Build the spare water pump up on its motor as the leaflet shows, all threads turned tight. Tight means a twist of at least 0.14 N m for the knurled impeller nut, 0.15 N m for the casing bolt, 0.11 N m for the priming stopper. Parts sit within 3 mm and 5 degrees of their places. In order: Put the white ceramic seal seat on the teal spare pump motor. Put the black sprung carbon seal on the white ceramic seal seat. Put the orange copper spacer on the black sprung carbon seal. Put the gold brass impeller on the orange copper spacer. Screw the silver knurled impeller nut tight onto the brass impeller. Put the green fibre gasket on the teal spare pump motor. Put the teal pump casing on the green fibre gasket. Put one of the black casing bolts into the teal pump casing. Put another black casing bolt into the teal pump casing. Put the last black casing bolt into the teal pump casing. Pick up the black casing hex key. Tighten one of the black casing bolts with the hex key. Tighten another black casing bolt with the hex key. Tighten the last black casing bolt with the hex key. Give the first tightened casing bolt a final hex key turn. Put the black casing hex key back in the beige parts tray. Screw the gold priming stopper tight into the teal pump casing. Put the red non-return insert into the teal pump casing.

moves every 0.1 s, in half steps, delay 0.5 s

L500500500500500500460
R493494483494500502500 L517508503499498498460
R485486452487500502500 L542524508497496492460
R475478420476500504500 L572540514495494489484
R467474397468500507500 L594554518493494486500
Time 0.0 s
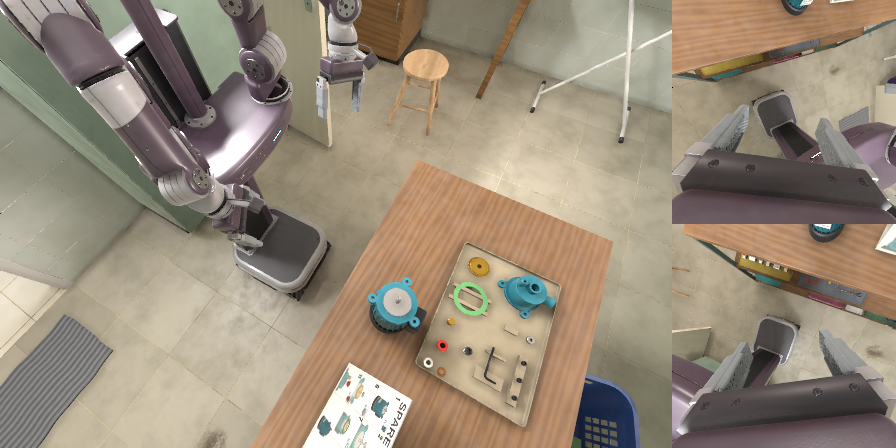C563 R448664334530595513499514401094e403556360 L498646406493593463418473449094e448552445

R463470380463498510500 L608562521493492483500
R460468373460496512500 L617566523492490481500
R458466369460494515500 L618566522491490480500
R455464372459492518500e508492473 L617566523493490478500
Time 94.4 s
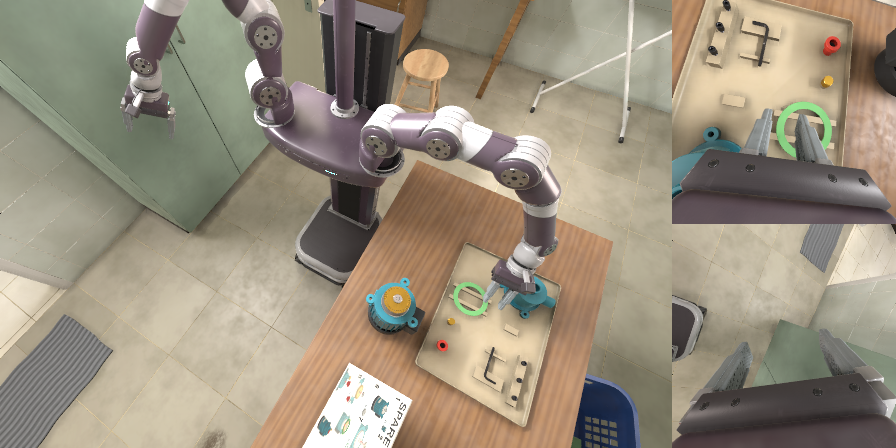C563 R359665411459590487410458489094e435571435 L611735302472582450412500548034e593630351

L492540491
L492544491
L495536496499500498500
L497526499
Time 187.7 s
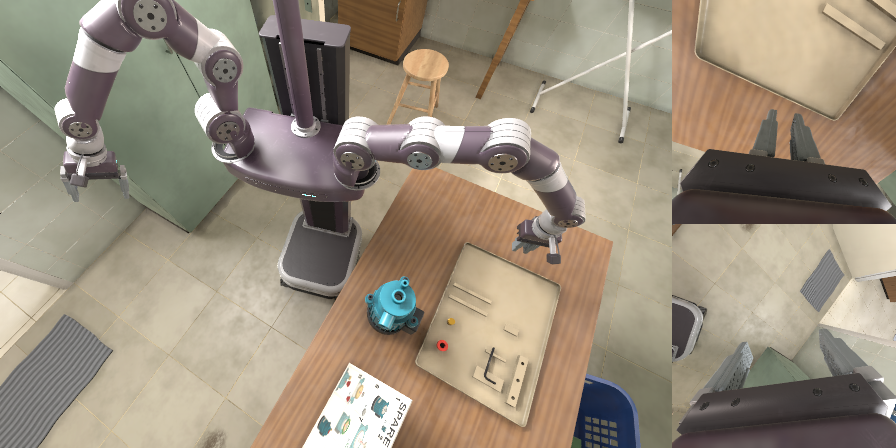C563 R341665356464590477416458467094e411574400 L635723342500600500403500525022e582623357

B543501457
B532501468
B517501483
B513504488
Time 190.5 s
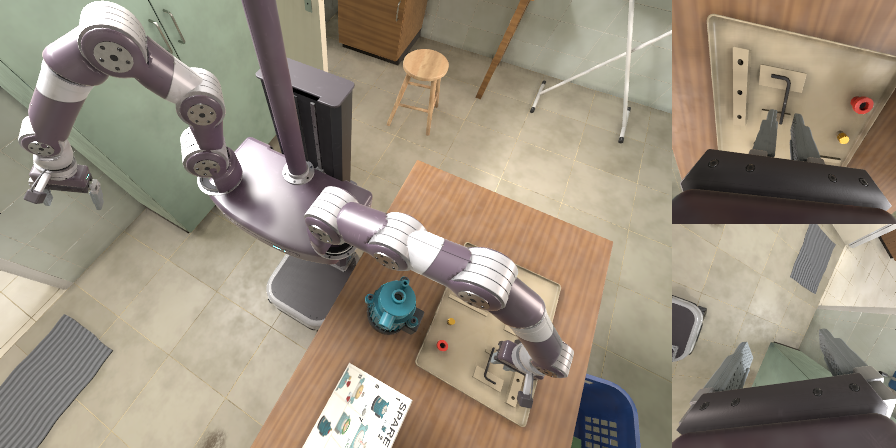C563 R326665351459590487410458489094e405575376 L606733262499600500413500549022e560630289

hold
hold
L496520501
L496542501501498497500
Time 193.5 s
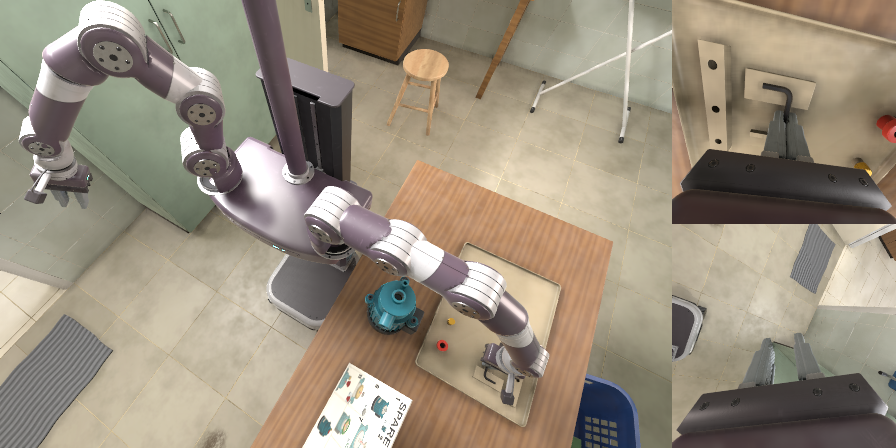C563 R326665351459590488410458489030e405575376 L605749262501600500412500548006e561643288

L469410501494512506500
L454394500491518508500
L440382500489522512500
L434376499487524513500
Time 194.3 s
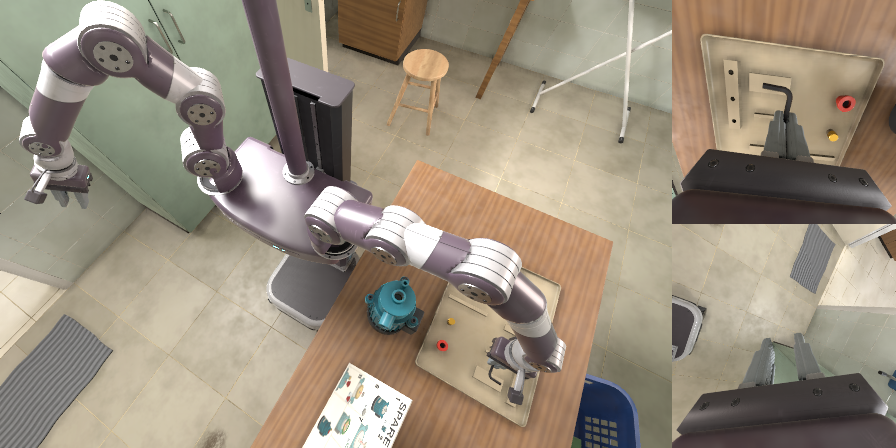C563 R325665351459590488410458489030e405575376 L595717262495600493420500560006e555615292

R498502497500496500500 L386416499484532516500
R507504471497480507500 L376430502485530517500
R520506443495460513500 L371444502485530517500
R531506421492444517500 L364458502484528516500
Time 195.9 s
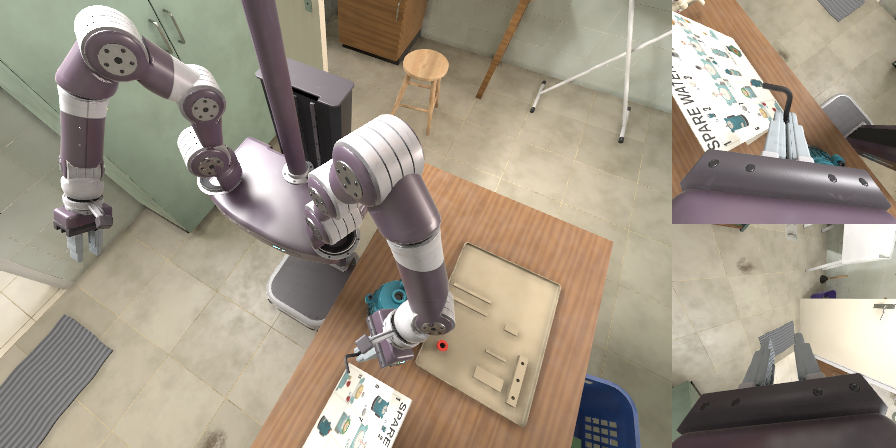C563 R347669311474573437481432429030e404576373 L498677262448582476481516597006e508573310

R571508445490432521500 L365504507486522514500
R577508446490432521500 L363508508486524514500
R577508453492434520500 L366512508486524514500
R579508456492434520500 L365516507486526514500
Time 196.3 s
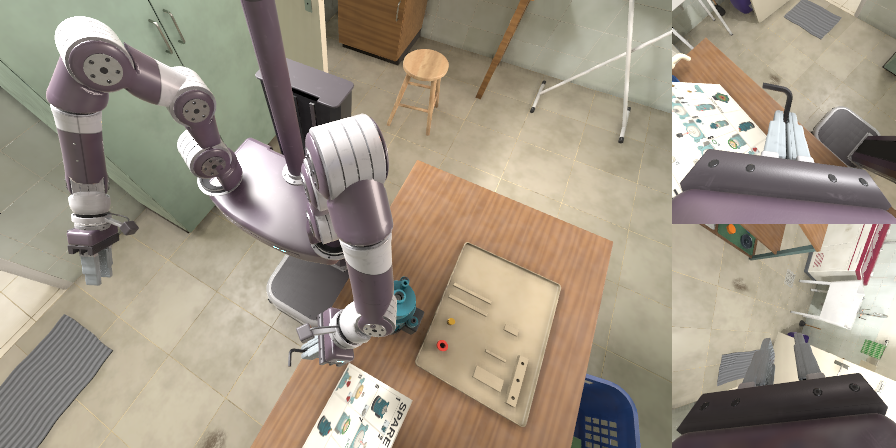C563 R359671299492567426520429433030e397576367 L472677263440577478494523597006e499573311

R580510458492434520500 L365520507486526514500
R578510465493438519500 L370526508486526514500
R568508471492444517500 L380532508486526514500
R556504479493454514500 L401530507487522513500
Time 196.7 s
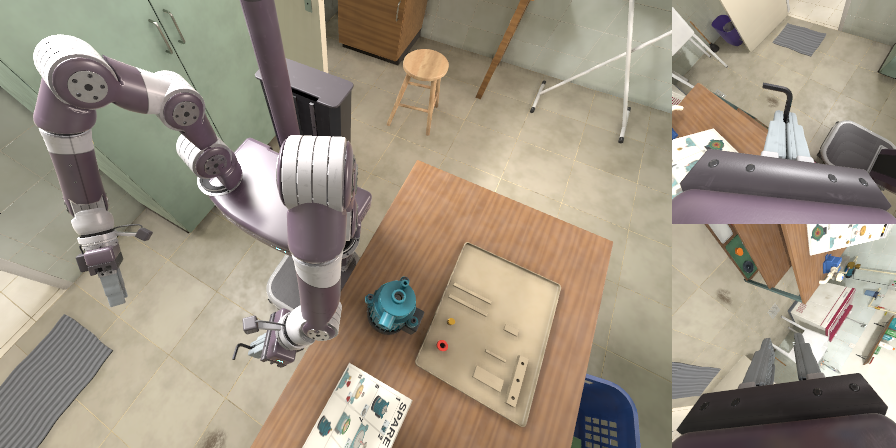C563 R376673286522564426562433459030e392579359 L441679264430569483510533594006e489577305

R546504486495464511500 L421526508489518512500
R529502493497478507500 L444520506491514508500
L459518504493510507500
R504496502 L475510502496506505500
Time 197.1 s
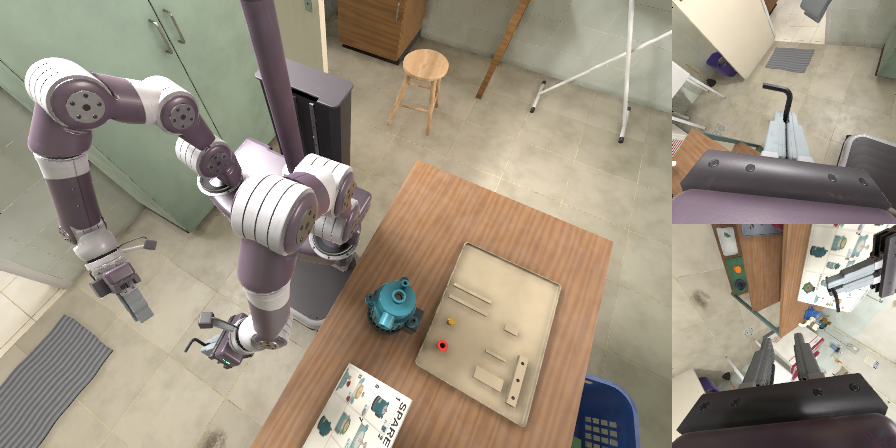C563 R389675279540565435579440489030e391583351 L417685264422562490522542588006e475585296

L489504502
hold
hold
hold
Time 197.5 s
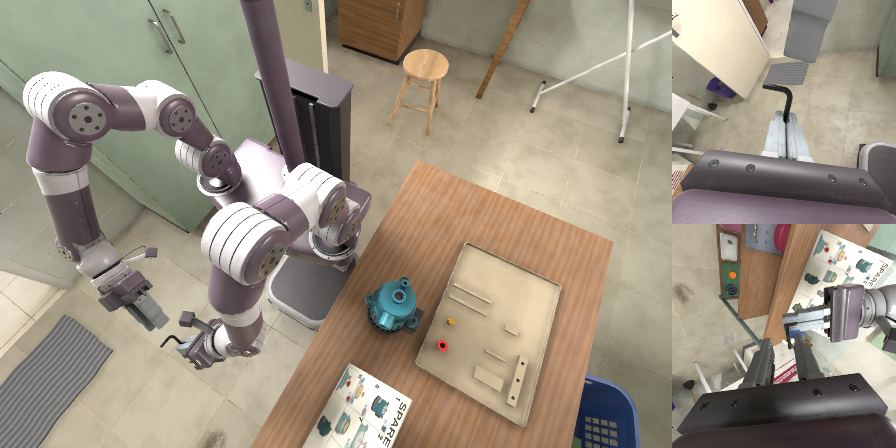C563 R395676277547566442583444504030e392584347 L404690265418557495529549582006e466593291

hold
hold
L504498502
hold
hold
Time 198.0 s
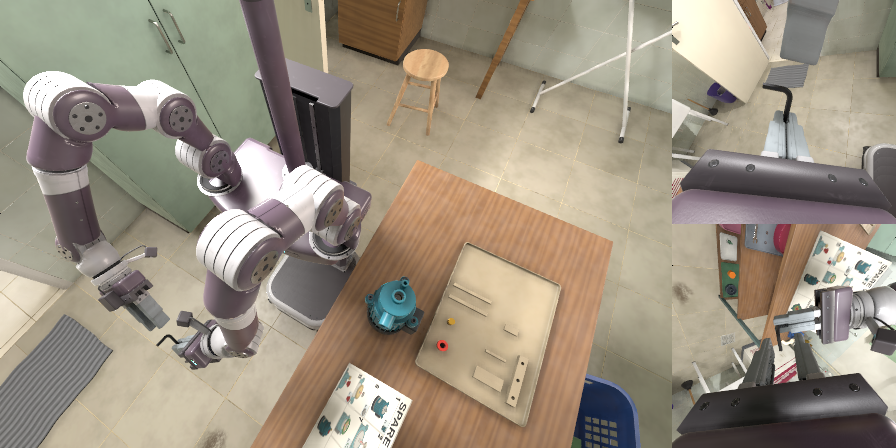C563 R395676277547566442583444504030e392584347 L402691265417556495529550581006e465594290

hold
R506520491500500500490
R512540482502500499500
R516542477
R515530480
R514522486
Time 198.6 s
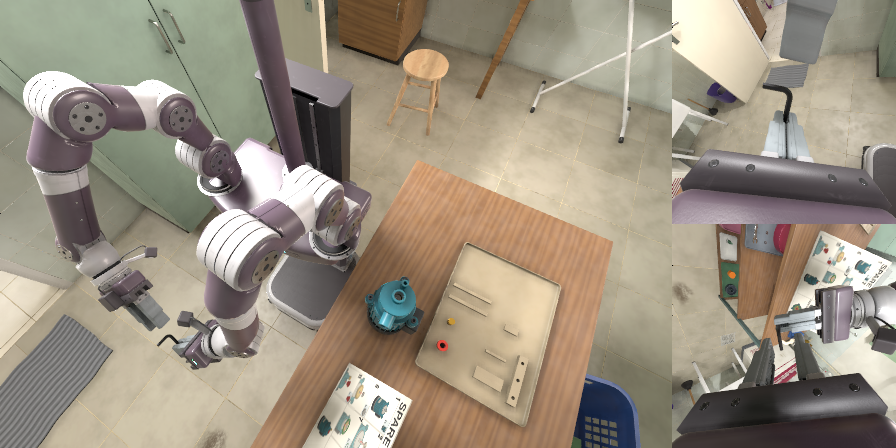C563 R395676277547566442583444505030e392584347 L403691265417556495529550581006e465594290

R513514491
R509506496
hold
hold
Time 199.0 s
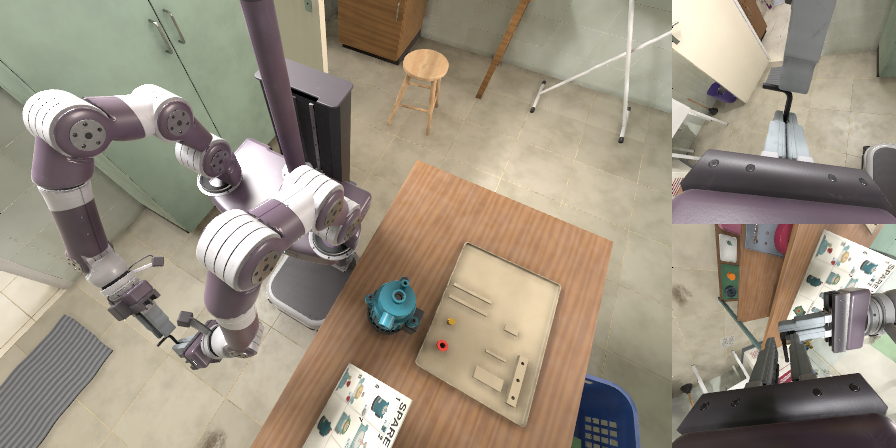C563 R398684272548566443583444504020e390589341 L403691265417556495529550582006e465594290

hold
R501498502500500500480
hold
hold
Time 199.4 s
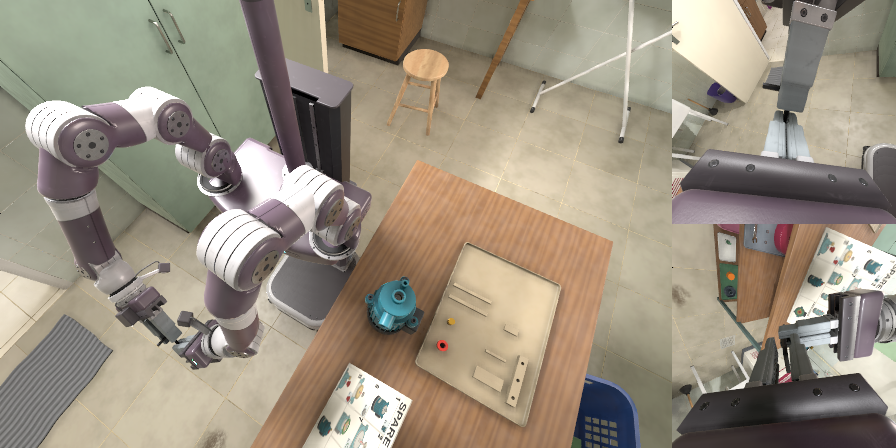C563 R399686271548566442583444504020e391590339 L403691265417556495529550581006e465594290

hold
hold
hold
hold
hold
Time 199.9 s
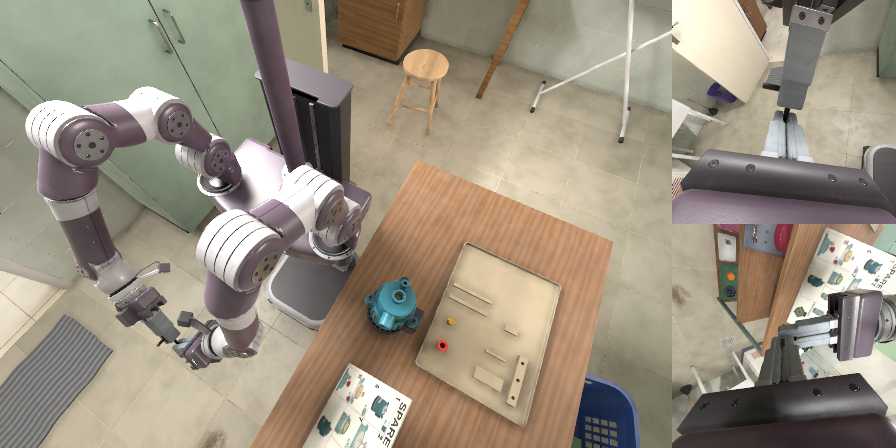C563 R399686271548566442583444504005e391590339 L403691265417556495529550581006e465594290

L501498502500500500518
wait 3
L509494503
L522484504
L538476503497502499500
L553470500496502498500
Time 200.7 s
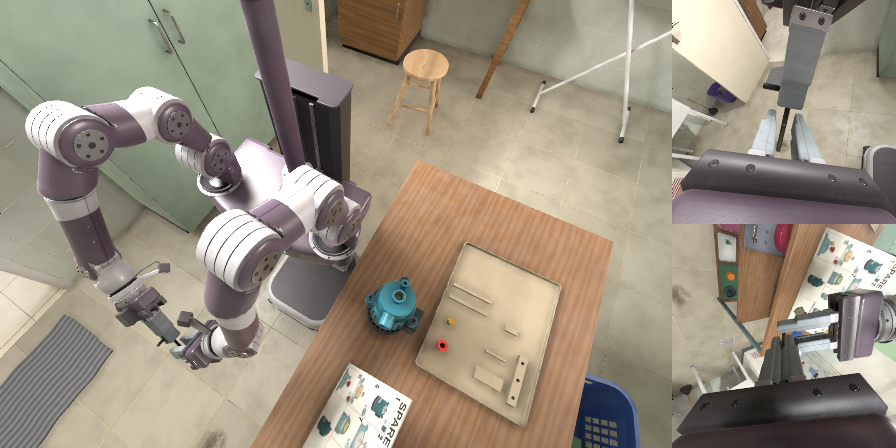C563 R399686271548566442583444504005e391590339 L403691265417556495529550582024e465594290

R496500505499486510500 L573470494488506489500
R483502511501458526500 L594474485477514477500
R473502513502438539500 L613478477469520468500
R468504514506434544500 L621480472465520463500
R466504513504434545500 L627478470463522460500
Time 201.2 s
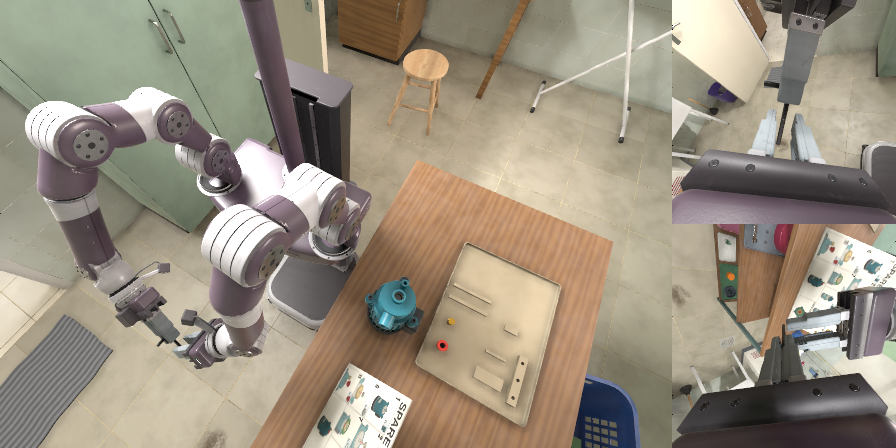C563 R399686271548566442583444504005e391590339 L408688266417556495530551581024e471590292

R465504516503434544500 L626478473465524456500
R462504516502432547500 L628478472466526453500
R461502514504432545500 L628478472468526452500
R460502512504432545500 L631478469469526451500
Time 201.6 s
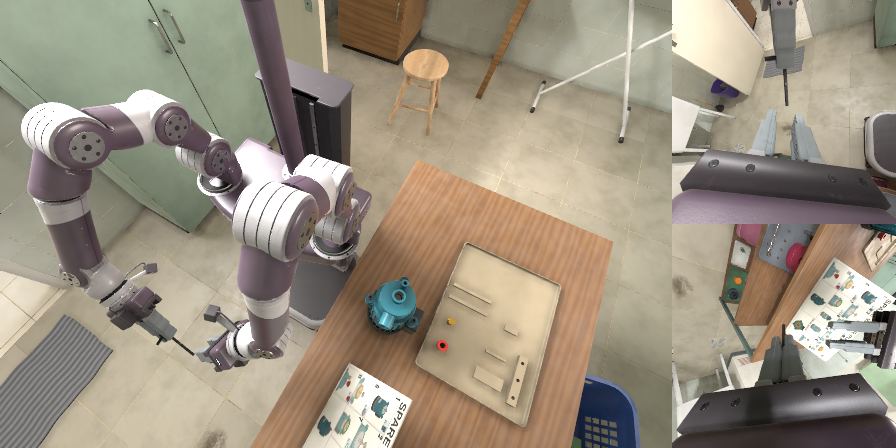C563 R395687273550576459586460531005e389590336 L428682262427568493546557568024e484581300

R459500511502432547500 L631478469470528448500
R461500510502432547500 L630476471470528448500
R458498509504432545500 L630474471471530447500
R467498508503446537500 L631472469475530445500
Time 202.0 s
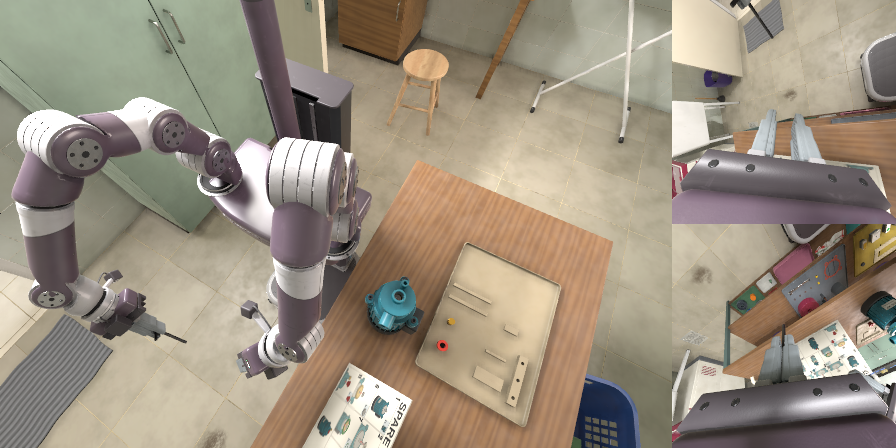C563 R387688276535592485567486573005e390590333 L458677256450585483576552540024e491574310

R483498504501472519500 L631470469476528444500
R496498501 L624472472480526446500
L607474476484522451500
L578480484490516463500
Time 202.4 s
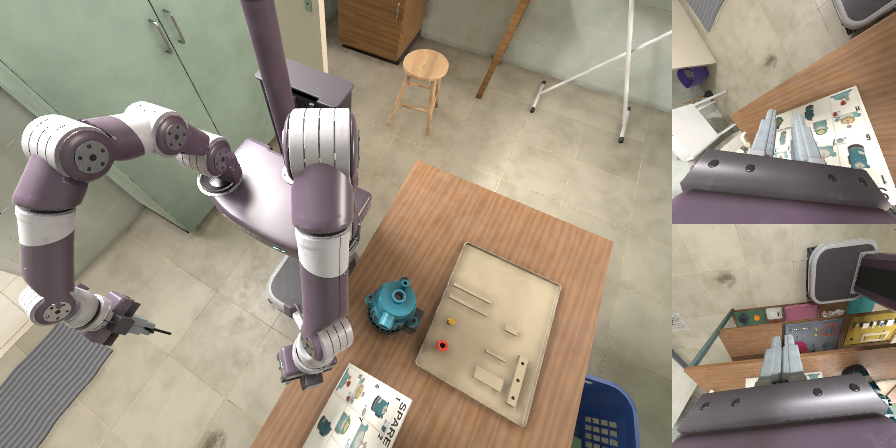C563 R379688277512599498531499595005e394590331 L481673250474593473594531516024e495571318

L539488493495508482500
hold
hold
hold
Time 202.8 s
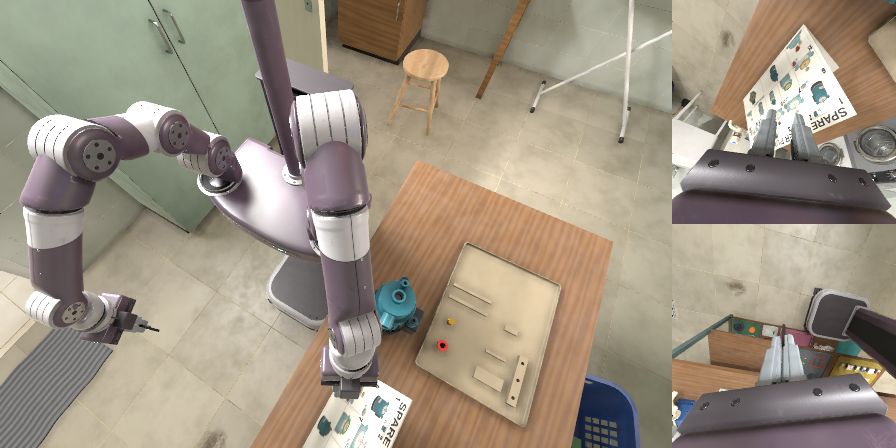C563 R376688278500600500514500599005e395590331 L509667244504592461599492492024e496571321

hold
hold
L501498504
hold
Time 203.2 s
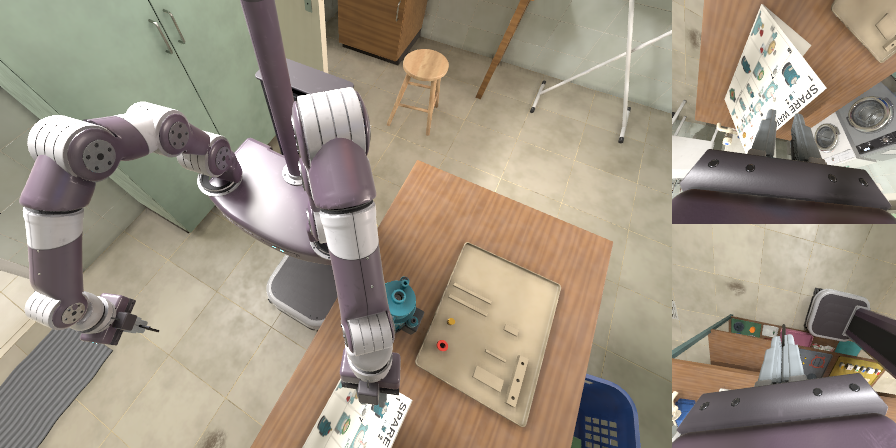C563 R376688278500600500514500599005e395590331 L514666243509591459598485488024e496571321

hold
hold
R501494504e499490498 L499494503e499492498
R501480504e499478498 L499480503e499480498
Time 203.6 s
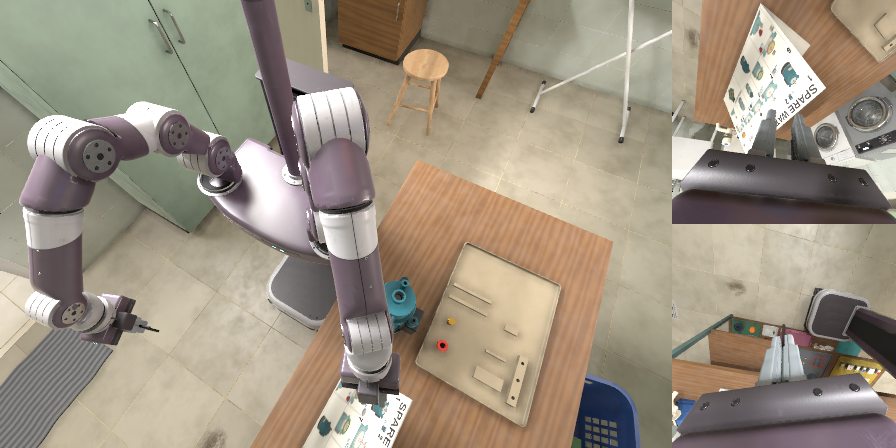C563 R376688278500600500514500599005e395590331 L514666243510591459598484488024e496571321

R499464503e500466500 L499464503e500466500
R499452503e501458502 L501452504e499458506
R499446503e501454502 L501446502e499456506
R501450502e501456502 L501448502e499458503
R501456502e500460500 L499456503e500458500
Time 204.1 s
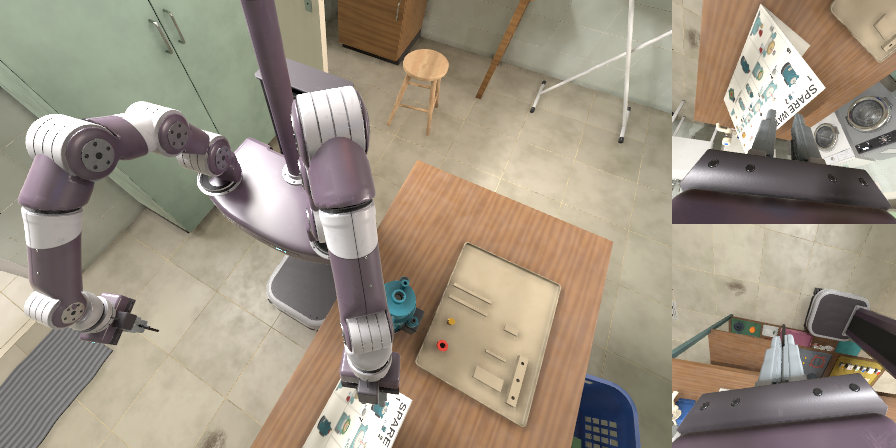C563 R376685278500600500514500599005e395587331 L514663243510591459598484488024e496569321

R501462502e499462498 L499464503e501458497
R499474503e498466494 L499474503e502462492
hold
hold
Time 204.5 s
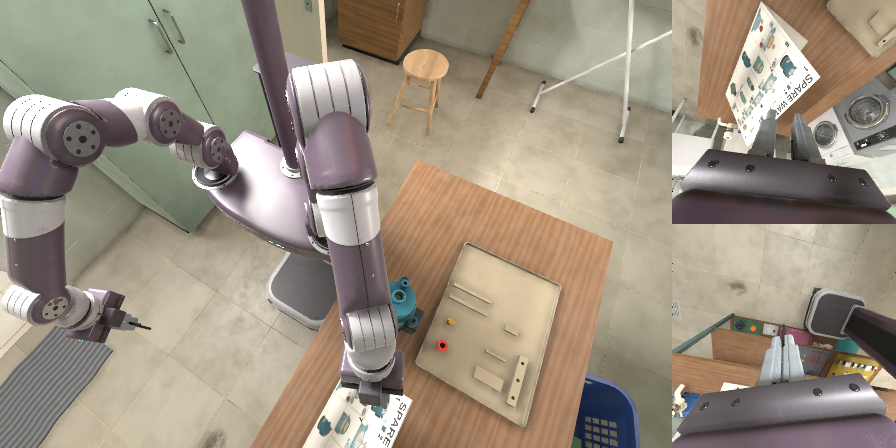C563 R376676278500600500514500599005e396578332 L514654243510590459598484488024e496560322

hold
hold
hold
B500499502
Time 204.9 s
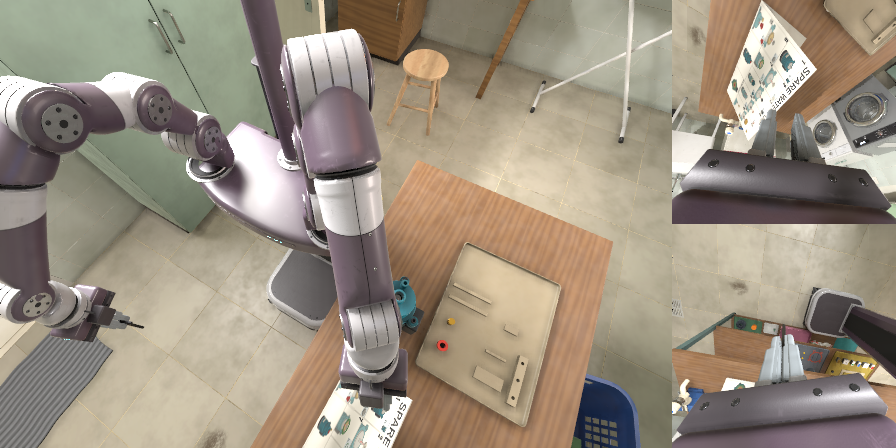C563 R376671278500600500514500599005e395572331 L514648243510591459598484488024e496553320

B498496509
B495491521
B492485534
B490479546
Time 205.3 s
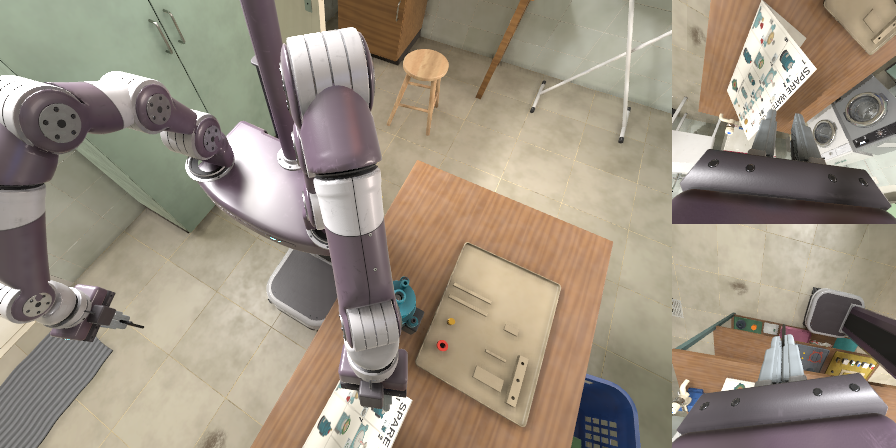C563 R376671278500600500514500599005e395572331 L514649243510591459598484488024e496553321

B488474556
L498496504499500498500 B486471565
B485468572
L500500500 B485465578
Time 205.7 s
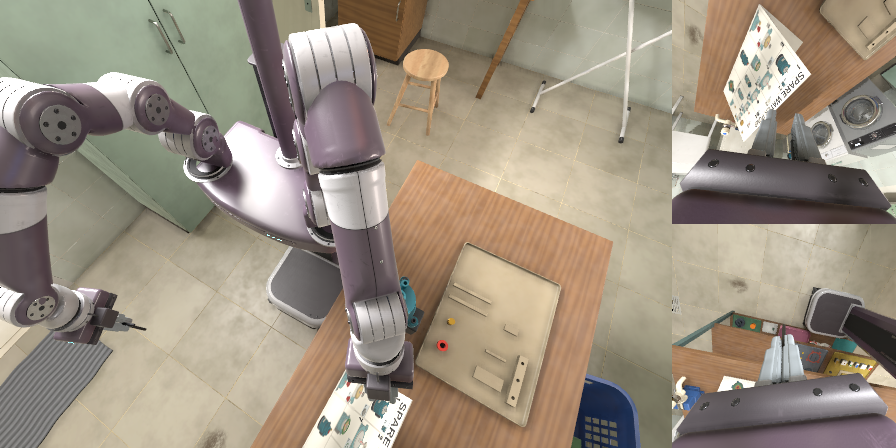C563 R380671276500600500506500600005e395572331 L521649251512591460599484495024e497553326

B484464580
B484464581
B484464579
B485466575
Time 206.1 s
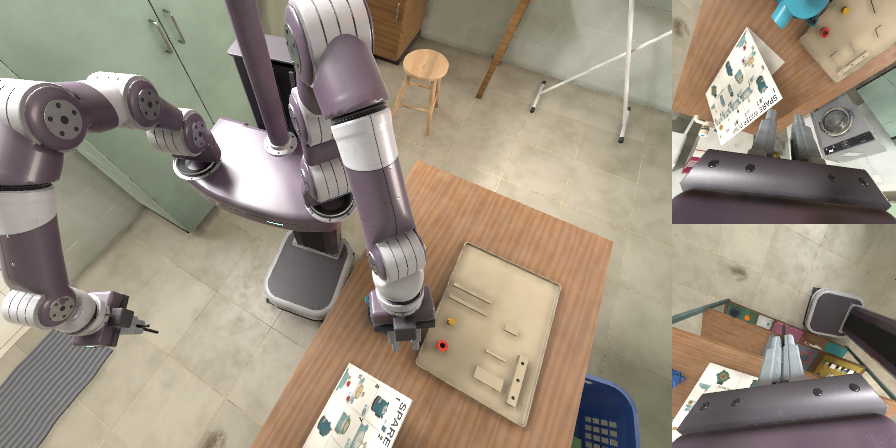C563 R389671274500600500490500599005e395572330 L532648272519590462598484512024e496553344

B486469568
B487473560
B489478550
B492483539
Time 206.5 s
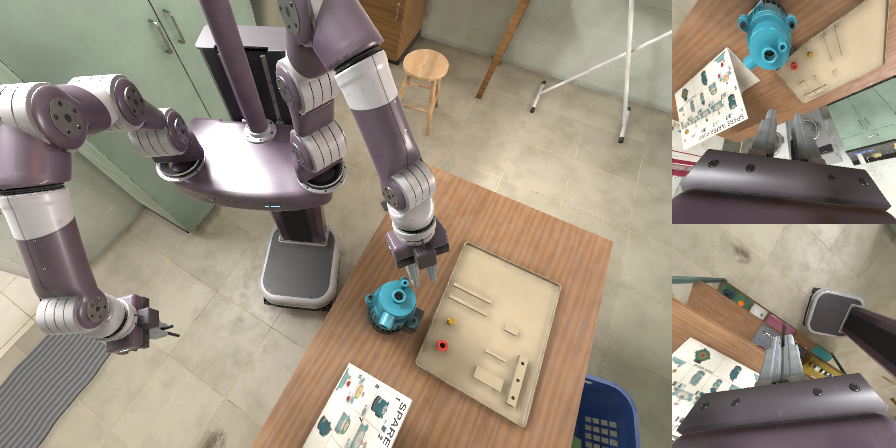C563 R404671273500600500465500594005e395572329 L542649308529590468592484536024e490553365

B495489526
B497494513
B500499507
B504501511
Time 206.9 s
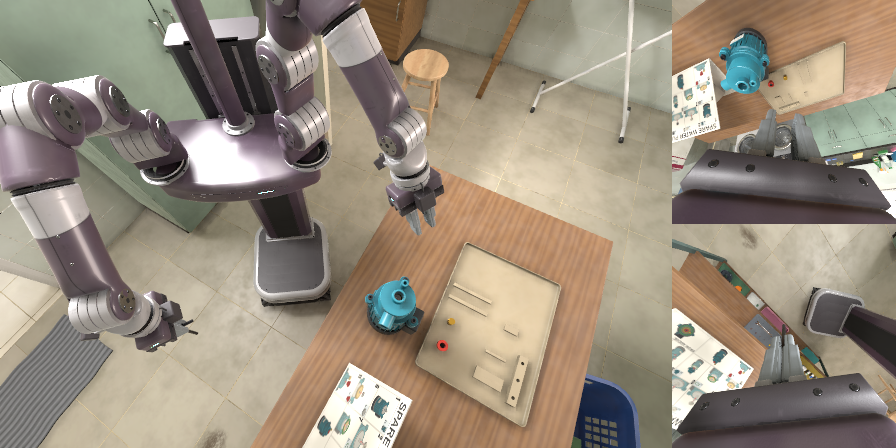C563 R412671274500600500451500587005e396572328 L543648330533590473585484550024e482553381

B508503522
B512504534
B515505544
B519506554
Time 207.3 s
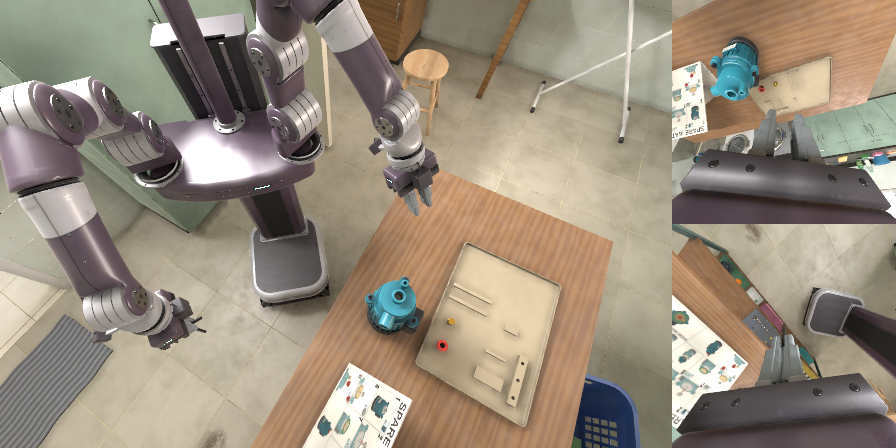C563 R415671274500600500447500585005e396572327 L544648337535590475582484554024e480553384

B522508563
B524509569
B525510575
B527510579
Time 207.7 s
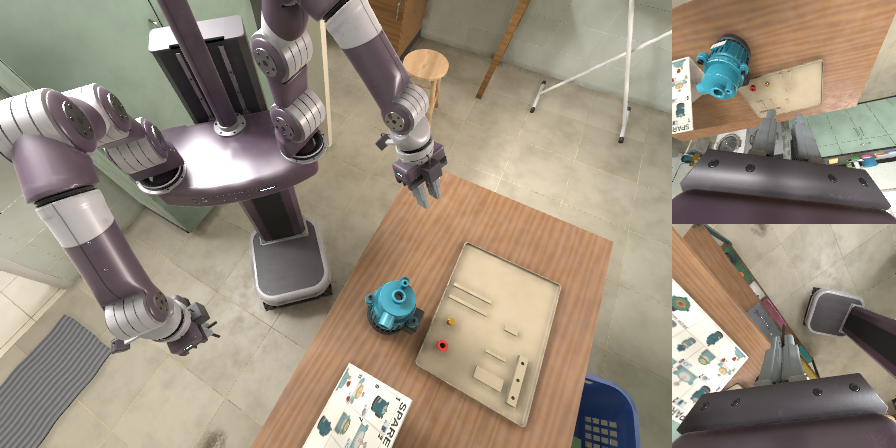C563 R432671269500600500438500578005e405572321 L553648345537590479576484563024e483553386

B528510583
B528510583
B528511581
B527511580
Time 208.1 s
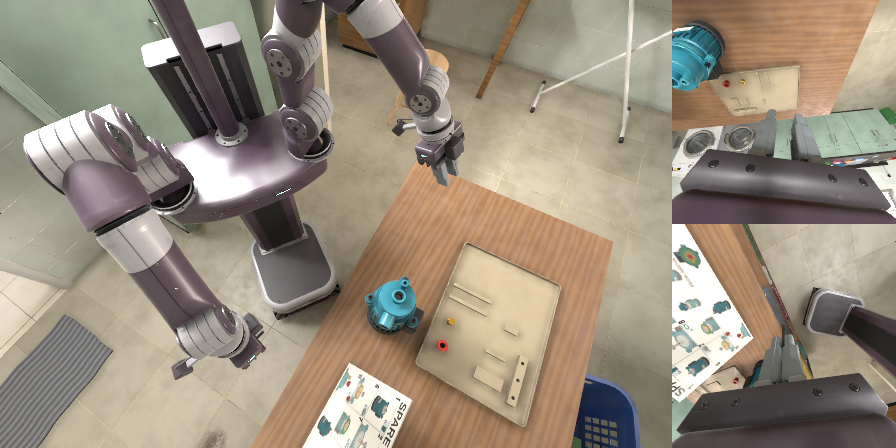C563 R464671265500600500423500564005e426572311 L567649364541590487562484577024e490553389

B526510576
B524509570
B522508564
B519506556
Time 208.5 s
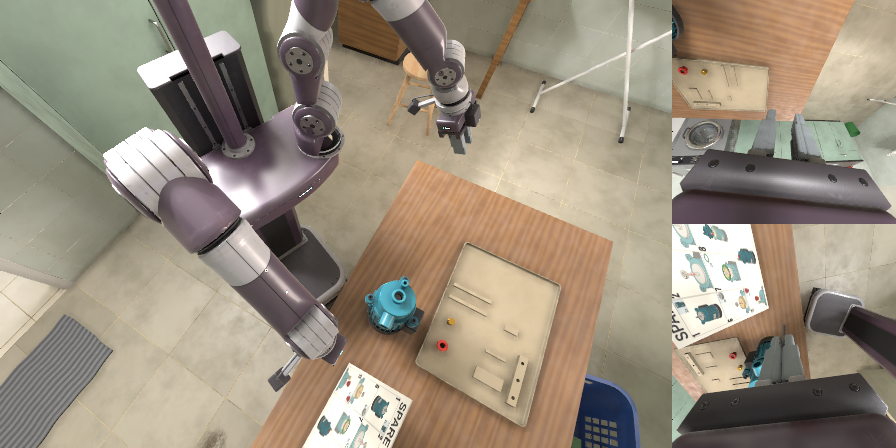C563 R497671267500600500411500546005e453572303 L576648385543590495544484588024e497553395

B516505547
B512504536
B508503525
B505502514
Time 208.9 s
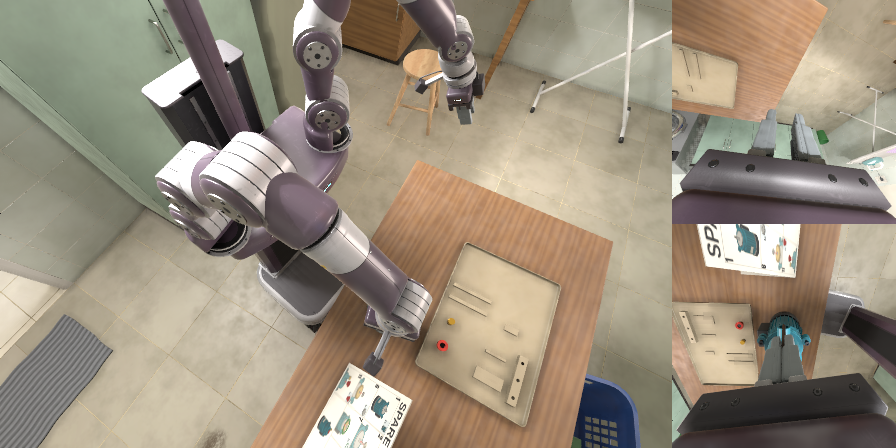C563 R531671278500600500403500525005e478572303 L582649411542590505523484596024e501553401

hold
hold
hold
R500516500
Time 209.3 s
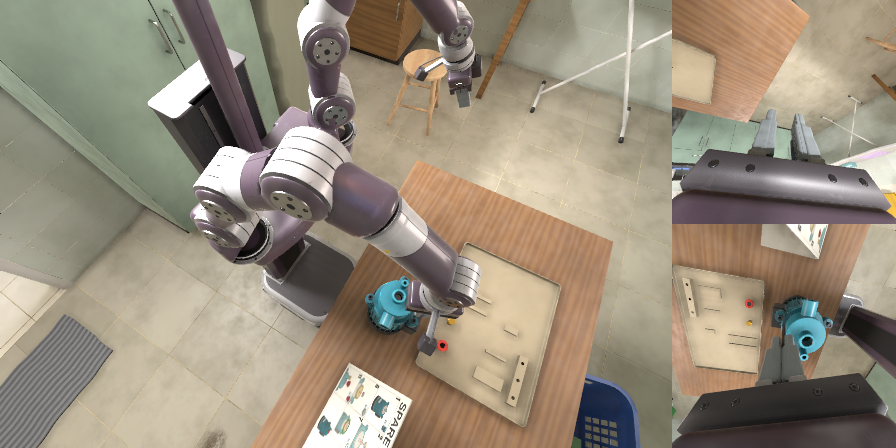C563 R544671284500600500401500516005e490572305 L582649421542590509514484598024e503553405

R504532502
R504538502500498500500
R504534502
R501528502
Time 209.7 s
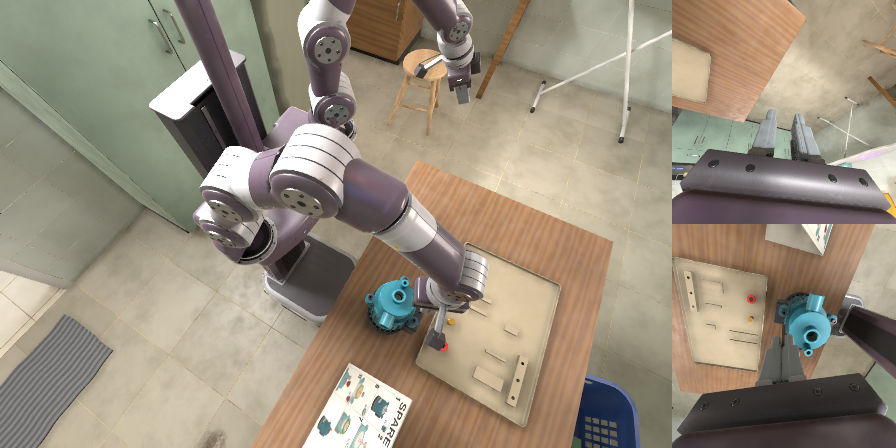C563 R545671284500600500401501515005e492572305 L582648422542590509513484598024e504553405

R501522502
hold
R498502501
hold
